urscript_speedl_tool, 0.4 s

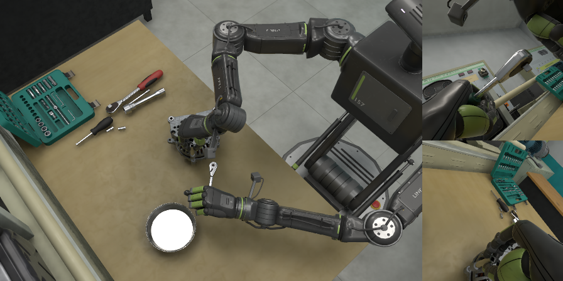R -65 1067 555, -2 100 -1, -94 -1 34, 4, tips 15 36 124, 24 56 125, 7 55 125, -10 40 64, -21 39 58. L -77 1063 388, -89 46 8, 45 89 -7, 0, tips 24 -67 106, 21 -45 62, 6 -40 64, -10 -39 62, -18 -34 50. Camera 1968, -1 88 47, 100 1 0

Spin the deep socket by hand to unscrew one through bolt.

speedl(in_tool([0.000, -0.001, -0.002, 0.02, 0.00, -1.79]), a=5) # right
rq_move(255) # right
set_thumb([-0.002, 0.004, -0.002]) # right
set_index([-0.001, -0.002, 0.000]) # right
set_middle([0.000, 0.000, 0.000]) # right
set_ring([0.000, 0.000, -0.009]) # right
set_little([-0.001, 0.000, -0.007]) # right
speedl(in_tool([0.001, -0.001, 0.000, 0.00, 0.00, 0.00]), a=5) # left
rq_move(255) # left
set_thumb([0.000, 0.000, 0.000]) # left
set_index([0.000, 0.000, 0.000]) # left
set_middle([0.000, 0.000, 0.000]) # left
set_ring([0.000, 0.000, 0.000]) # left
set_little([0.000, 0.000, 0.000]) # left
